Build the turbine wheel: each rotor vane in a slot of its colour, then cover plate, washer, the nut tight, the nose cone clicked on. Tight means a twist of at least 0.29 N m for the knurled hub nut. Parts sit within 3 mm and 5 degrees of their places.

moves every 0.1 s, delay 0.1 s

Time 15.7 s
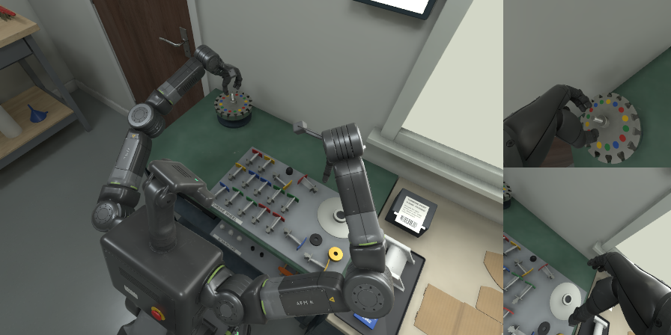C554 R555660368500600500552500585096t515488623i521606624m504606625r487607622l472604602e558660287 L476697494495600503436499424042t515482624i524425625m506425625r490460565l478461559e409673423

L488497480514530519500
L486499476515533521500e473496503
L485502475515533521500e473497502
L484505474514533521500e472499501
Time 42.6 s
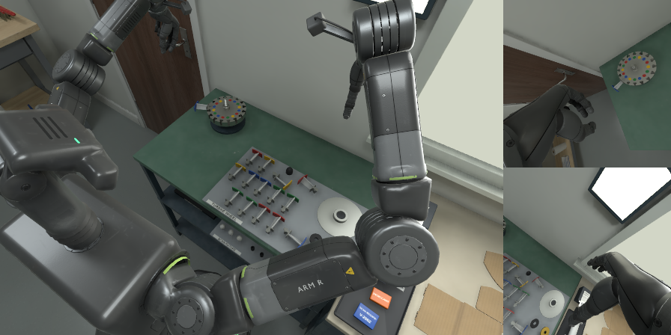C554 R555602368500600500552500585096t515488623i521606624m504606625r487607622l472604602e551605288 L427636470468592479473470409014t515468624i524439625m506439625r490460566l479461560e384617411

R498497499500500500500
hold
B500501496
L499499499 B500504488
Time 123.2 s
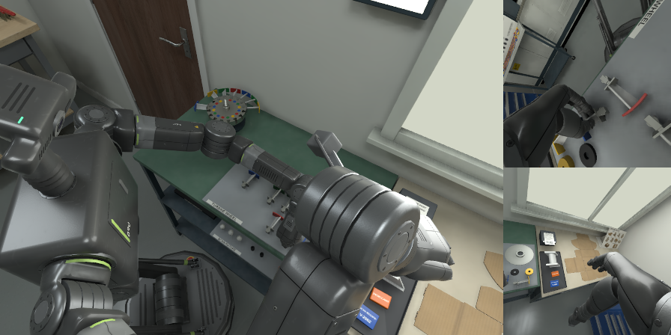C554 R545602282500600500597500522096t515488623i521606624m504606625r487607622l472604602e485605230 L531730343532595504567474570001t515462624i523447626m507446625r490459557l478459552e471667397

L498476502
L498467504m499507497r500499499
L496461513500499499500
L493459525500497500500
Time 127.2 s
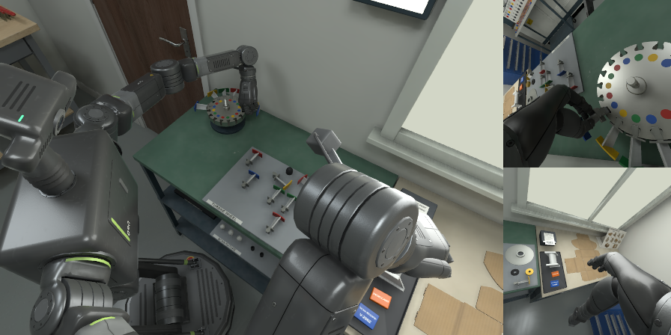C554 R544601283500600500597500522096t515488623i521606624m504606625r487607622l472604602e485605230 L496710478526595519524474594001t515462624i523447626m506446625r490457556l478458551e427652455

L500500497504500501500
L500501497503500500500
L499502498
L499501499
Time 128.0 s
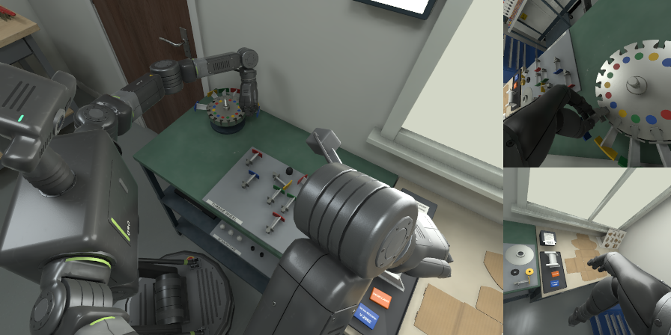C554 R544601283500600500597500522096t515488623i521606624m504606625r487607622l472604602e485605230 L496712478525594523524471593001t515462624i523447626m506446625r490457556l478458551e426652455

L498501499
hold
hold
hold
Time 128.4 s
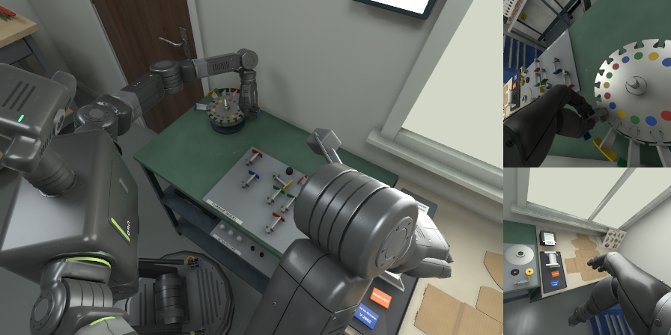C554 R544601283500600500597500522096t515488623i521606624m504606625r487607622l472604602e485605230 L496713478525594523524471593001t515462624i523447626m506446625r490457556l478458551e425653455

L499500499
L499503499
L499506499501499500500
L499507499
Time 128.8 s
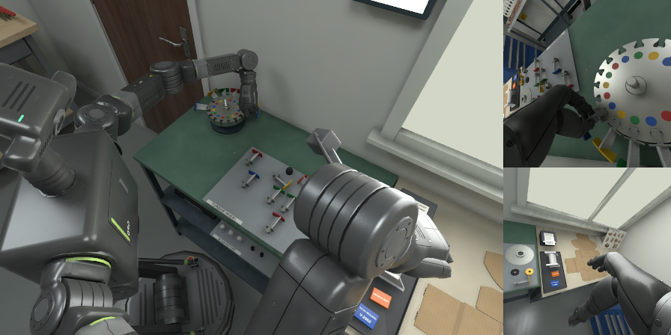C554 R544601283500600500597500522096t515488623i521606624m504606625r487607622l472604602e485605230 L496714478525594523524471593001t515462624i523447626m506446625r490457556l478458551e426653455

L498506499
L498505499t502489497i499506498m500505498
Lt501496499i500502499m500502499
Lt500501500i500499500m500499500
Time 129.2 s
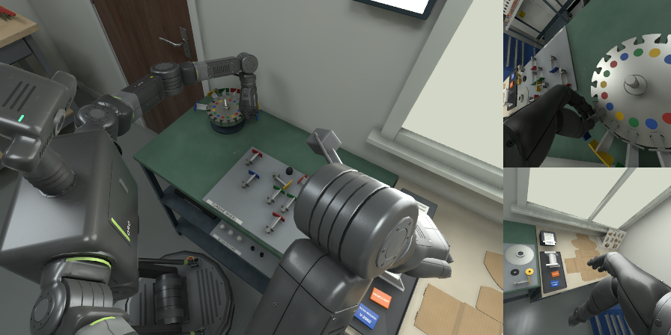C554 R545601283500600500597500522096t515488623i521606624m504606625r487607622l472604602e485605230 L496717478525594524523470593001t514462624i523447626m506446625r490457556l478458551e425654455

L499499500i500498500
L499499500t500501500i500498500m500498500
Lt500502500i500497500m500497500
Lt501505500i499493500m500494500r500501501l500501501
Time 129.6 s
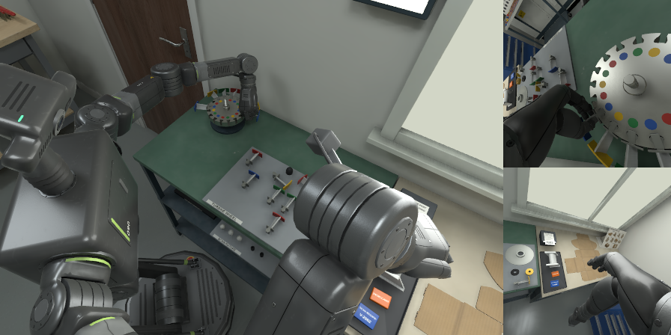C554 R544601283500600500597500522096t515488623i521606624m504606625r487607622l472604602e485605230 L495717478525594524523470593005t514464625i523445626m506444625r490457556l478458551e426655454

Li500494500r500503503
Lt501502500m500497500r500502506l500501504
L499497499l501501503
L499492499r500500503l501501506
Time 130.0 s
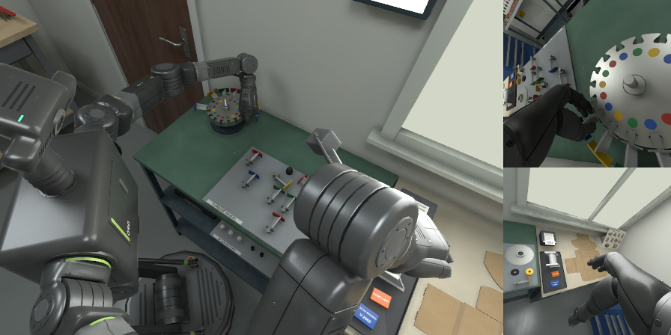C554 R544601283500600500597500522096t515488623i521606624m504606625r487607622l472604602e485605230 L495717478525594524523470593015t515469625i523439626m506438625r490460559l478459552e426654454

L499486499r500500502
L500480497500499500500r500500502l500501504
L500478494500498500500r500500502l500500502e498490504
L502483483500496500500r500500502
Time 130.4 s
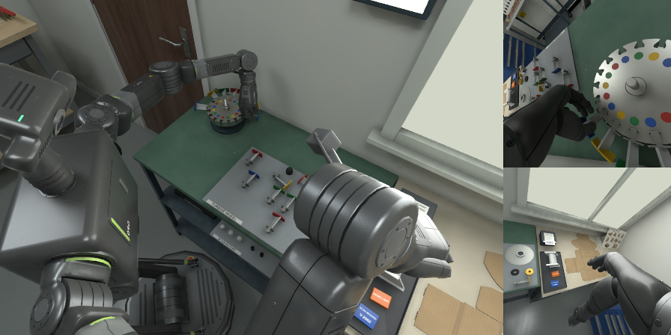C554 R544601283500600500597500522096t515488623i521606624m504606625r487607622l472604602e485605230 L495712478525594524523470593015t515468625i523438626m506438625r490460563l479461558e425653455

L504491470500492500500r500500502
L507496454499488500500
L509497443499485500500
L511498437499484499500
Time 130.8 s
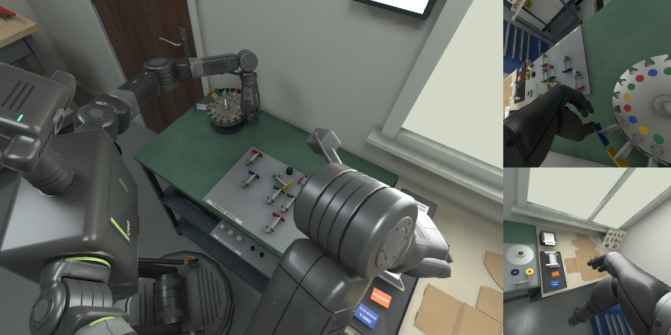C554 R544601283500600500597500522096t515488623i521606624m504606625r487607622l472604602e485605230 L497708466522594527512470595015t515468625i523438626m506438625r490460565l478461559e420651457

L511499434499483499500e499501500
L510499433499482499500
L510499433499482499500
L511499434499482499500
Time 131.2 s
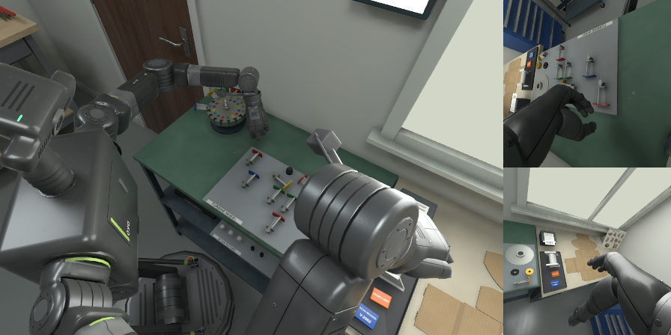C554 R545601283500600500597500522096t515488623i521606624m504606625r487607622l472604602e485605230 L502708439515594531488470595015t515468625i523438626m506438625r490460566l478461559e420652457

L511499434499482499500
L511498434499482499500
L510498435499482499500e530507484
L510499434499482499500e535507479
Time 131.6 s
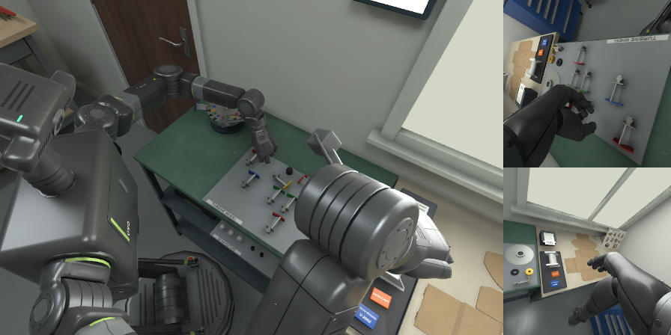C554 R545602283500600500597500522096t515488623i521606624m504606625r487607622l472604602e486605230 L507708412508594533464471589015t515468625i523438626m506438625r490460566l478461559e429656452

L510499435499483499500e538508474
L511499435499483499500
L511499435499482499500
L510506438499483499500
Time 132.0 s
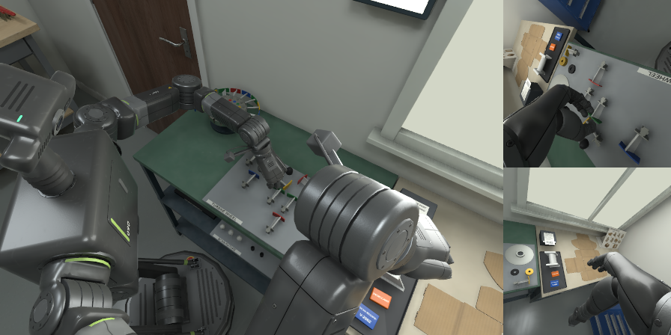C554 R545602283500600500597500522096t515488623i521606624m504606625r487607622l472604602e485605230 L512708384500594534443473577015t515468625i523438626m506438625r490460566l478461559e445660442

L508514443500484499500
L506522455500487499500
L504525469500491499500
L502523485
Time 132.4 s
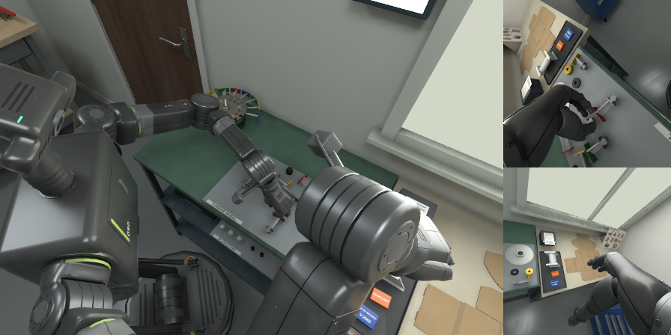C554 R545602282500600500597500522096t515488623i521606624m504606625r487607622l472604602e485605230 L517714360493594533426473562015t515468625i523438626m506438625r490460566l478461559e459666425

L500517495499499499500
L499510500
hold
hold
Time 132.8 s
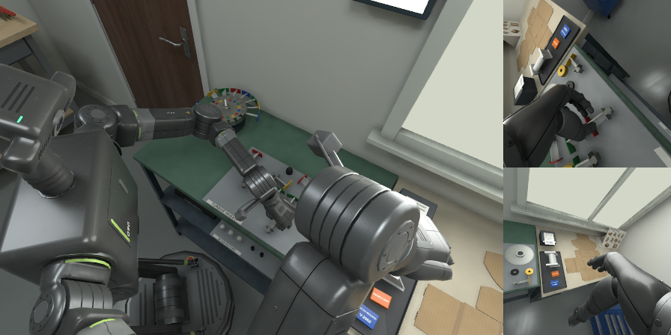C554 R545602283500600500597500522096t515488623i521606624m504606625r487607622l472604602e485605230 L517722355492594532424474559015t515468625i523438626m506438625r490460566l478461559e460670420

hold
hold
hold
L498499503
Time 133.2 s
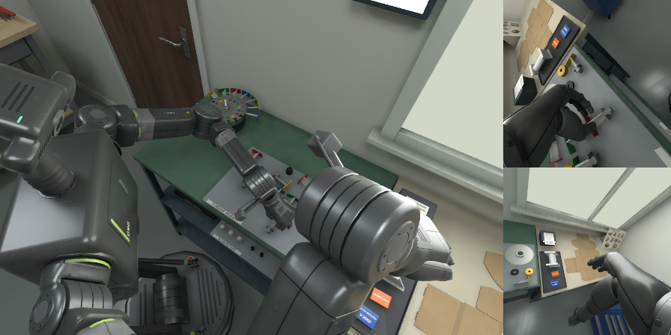C554 R545602282500600500597500522096t515488623i521606624m504606625r487607622l472604602e485605230 L517722355493595532424474559015t515468625i523438626m506438625r490460566l478461559e459671420

hold
hold
hold
L499504500500499500500
L499510500
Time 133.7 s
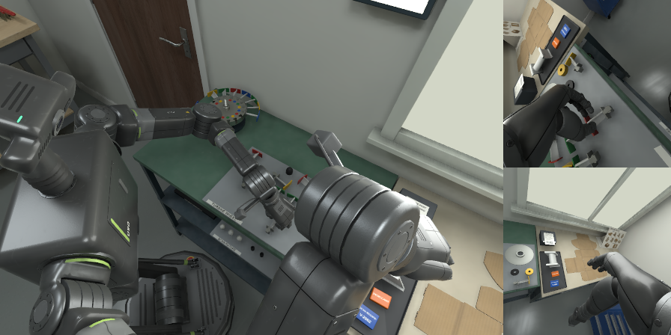C554 R545602282500600500597500522096t515488623i521606624m504606625r487607622l472604602e485605230 L517722356493595532424474559015t515468625i523438626m506438625r490460566l478461559e459671421

L499514501
L499515501e499504499
L498512501
L499508501t500496500i500504500m500503500
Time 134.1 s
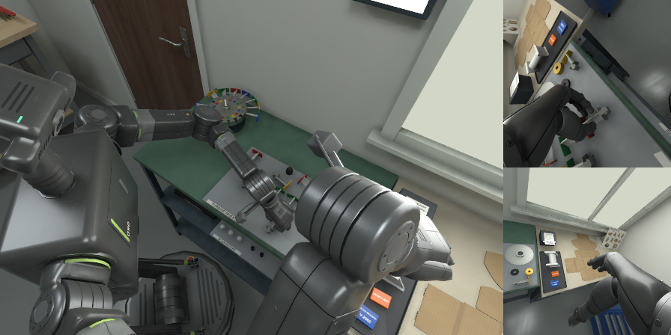C554 R545602282500600500597500522096t515488623i521606624m504606625r487607622l472604602e485605230 L517727356492594532423474559015t515468625i523438626m506438625r490460566l478461559e458673420

Lt500494500i500506500m500505500
L499501500500501500500t500494500i500506500m500505500
Lt500494500i500507500m500505500
L499499500500500500500t500494500i500506500m500505500
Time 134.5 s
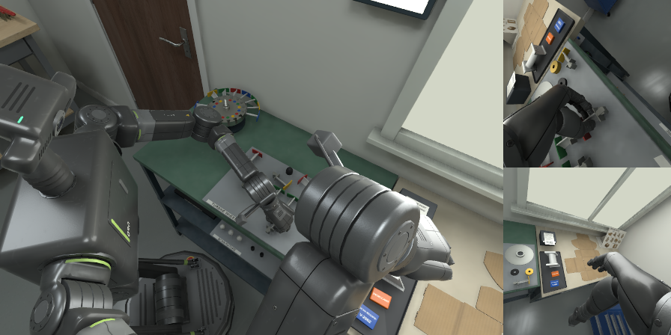C554 R545602282500600500597500522096t515488623i521606624m504606625r487607622l472604602e485605230 L517730356492594532424474559005t515463625i523443626m506443625r490460566l478461559e458673420

Lt500498499i500503499m500501500
Lt501492497i499505498m500503498
Lt501486494i498507496m500505496r500500497l500500498
Lt503480493i498506497m499507496l501500497
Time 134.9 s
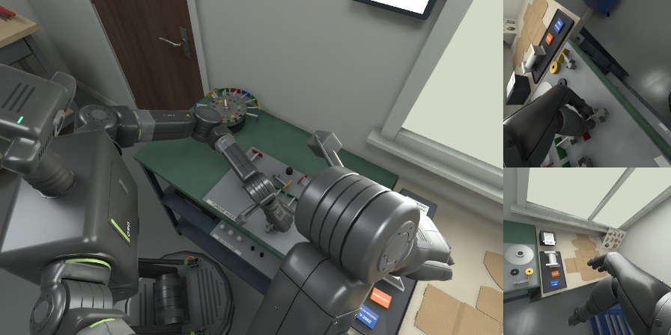C554 R545602282500600500597500522096t515488623i521606624m504606625r487607622l472604602e485605230 L517730356492594532424474559002t515464625i524448626m506445626r490460566l478461559e458673420

Lr500500497
Lt503483494i498508497r500500497l501499498
L499497501t502485494i498510496r500500497l500500498
L499491501r500500497l500500498
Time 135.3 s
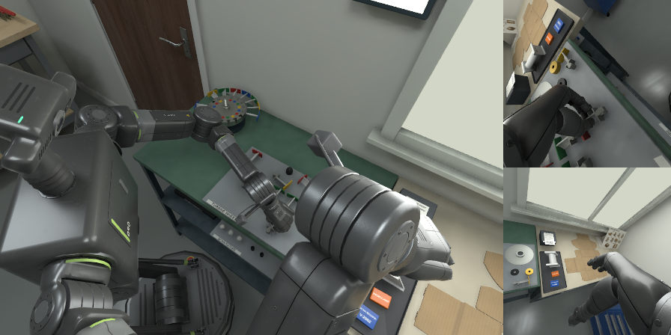C554 R545602282500600500597500522096t515488623i521606624m504606625r487607622l472604602e485605230 L517730356492594532424474559001t515461624i523446626m506444625r490460562l479460556e458673420

L499483501r500500497l500500498
L498473503
L497464507500502500500i498509496r500499498l500499498
L494460520500507500500
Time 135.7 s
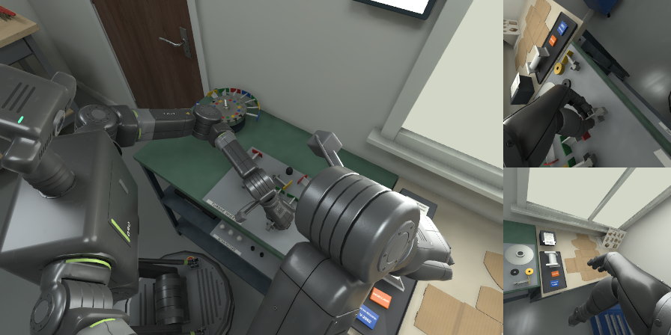C554 R545602282500600500597500522096t515488623i521606624m504606625r487607622l472604602e485605230 L517724356492594532424474559001t515461624i523446626m506444625r491460559l479460554e459671421

L491462534500513500500
L488469549500518500500r499499499l500499498
L485478558500522500500
L484488564500524500500e459482543
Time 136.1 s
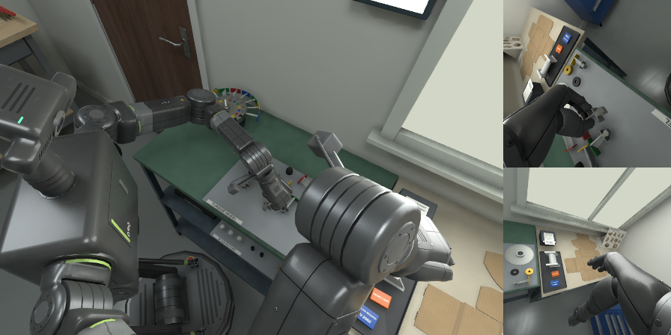C554 R545602282500600500597500522096t515488623i521606624m504606625r487607622l472604602e485605230 L514709369498594533435474571001t515461624i523446626m506444625r490459557l478459552e453663433

L483496565500525501500r500498499
L483499565500525501500
L484500566500525500500
L485499565500525500500
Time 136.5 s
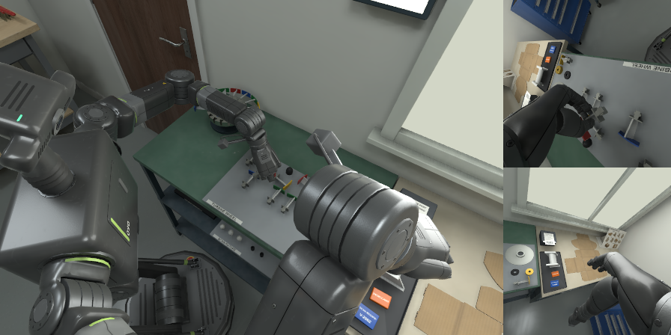C554 R544602283500600500597500522096t515488623i521606624m504606625r487607622l472604602e485605230 L507706396510594531464474590001t515461624i523446626m506444625r490457556l478458551e435657449

L484499565501525500500
L484499564501525500500
L484499565501525500500
L484499564500525500500
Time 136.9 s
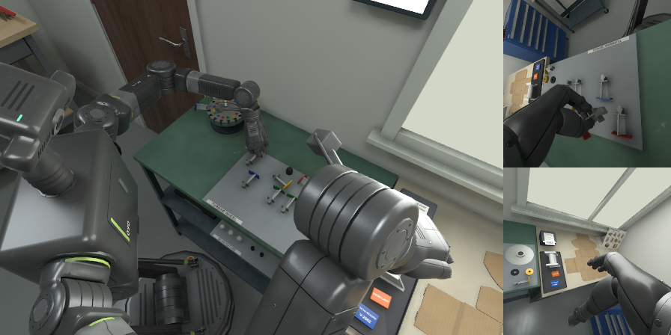C554 R544601283500600500597500522096t515488623i521606624m504606625r487607622l472604602e485605230 L501706424521594526498474596001t515461624i523446626m506444625r490457556l478458551e421653456

L484499565500525500500e493492504
L485499564501525500500
L486498562501524500500
L487498551501521500500
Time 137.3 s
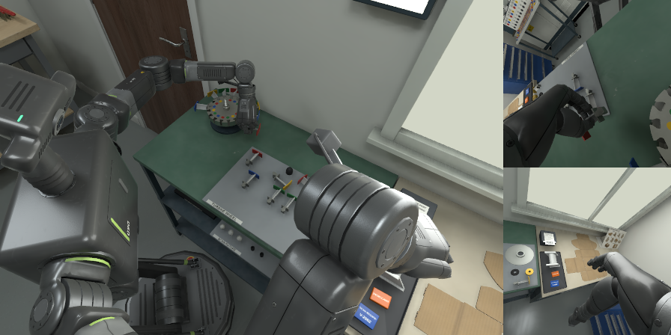C554 R545602283500600500597500522096t515488623i521606624m504606625r487607622l472604602e486605230 L495706451529594516532474591001t515461624i523446626m506444625r490457556l478458551e417650458

L490499540501516500500
L494502524501510500500
L497505511501505501500
L499508502502502501500
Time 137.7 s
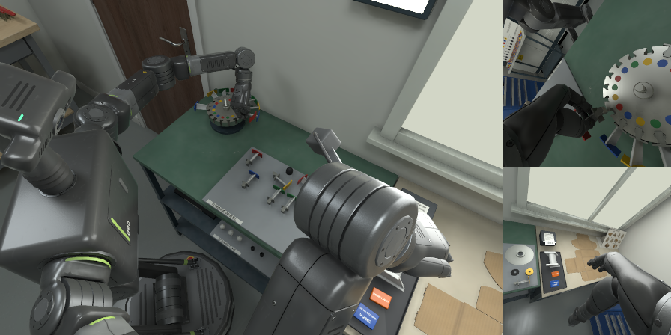C554 R544601283500600500597500522096t515488623i521606624m504606625r487607622l472604602e485605230 L490706469533594508553474581001t515461624i523446626m506444625r490457556l478458551e420650457

L499509500
L499506499
hold
hold
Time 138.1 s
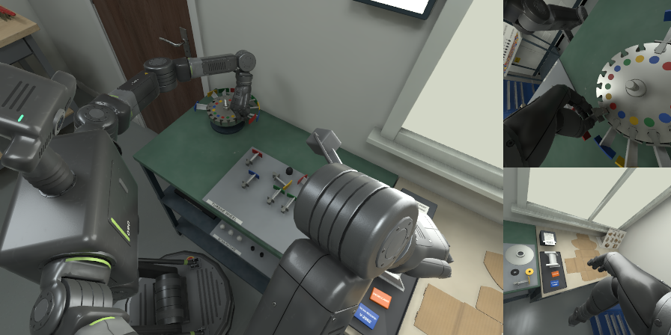C554 R544601283500600500597500522096t515488623i521606624m504606625r487607622l472604602e485605230 L490710470532594509554474580001t515461624i523446626m506444625r490457556l478458551e421651457

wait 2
L500498498
L500498497
L500498497
hold
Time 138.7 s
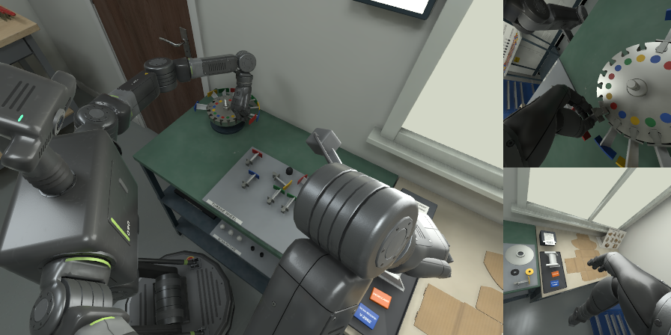C554 R544601283500600500597500522096t515488623i521606624m504606625r487607622l472604602e485605230 L490710469532594509554474580001t515461624i523446626m506444625r490457556l478458551e421651457

hold
L499499499500502497500
L499500499501505495500
hold
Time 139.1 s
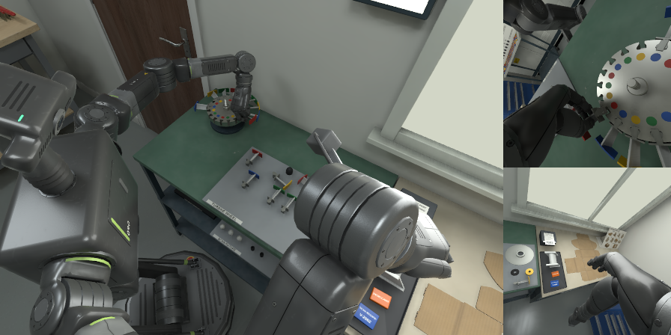C554 R545601283500600500597500522096t515488623i521606624m504606625r487607622l472604602e485605230 L491710469535593509555472578001t515461624i523446626m506444625r490457556l478458551e420652457

L499500499
L499501499
L499502498
hold
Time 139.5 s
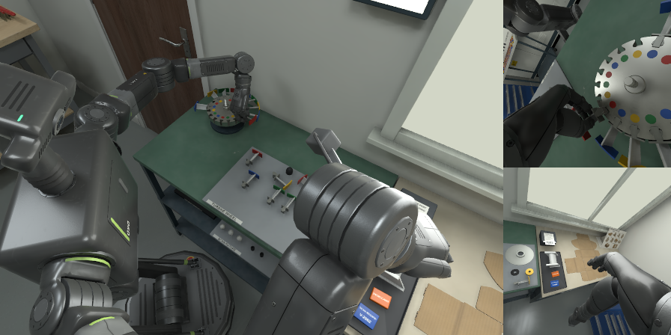C554 R544601283500600500597500522096t515488623i521606624m504606625r487607622l472604602e485605230 L490712469537593508557471577001t515461624i523446626m506444625r490457556l478458551e419652457

L499500499
hold
L499500500
L499501500
